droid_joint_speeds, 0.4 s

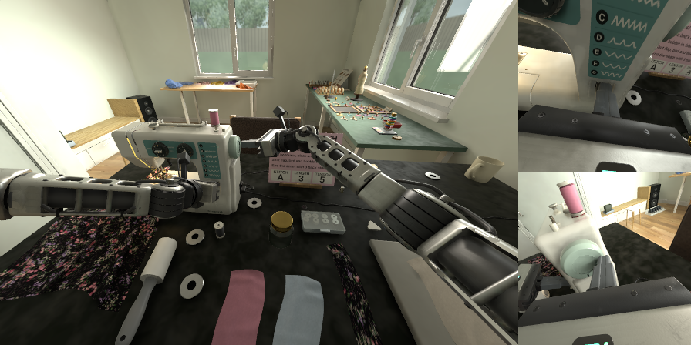R joints 72 4 -58 46 -68 42 -59, 652 108 230, 33 91 -26, 94 -35 0, 0. L joints 93 55 -115 119 12 -55 -85, 545 201 133, 87 -8 -49, -10 -100 0, 0. Torso joints 337. Base. Head 6 34. Camera 128 8 478, 82 8 -57, 10 -99 0

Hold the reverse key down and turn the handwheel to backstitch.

[0.01, 0.12, -0.08, 0.27, -0.08, -0.08, 0.24, 1.00, 0.00, 0.00, 0.00, 0.00, 0.00, 0.00, 0.00, 1.00, 0.000, 0.000, 0.000, 0.000, 0.00, 0.00]
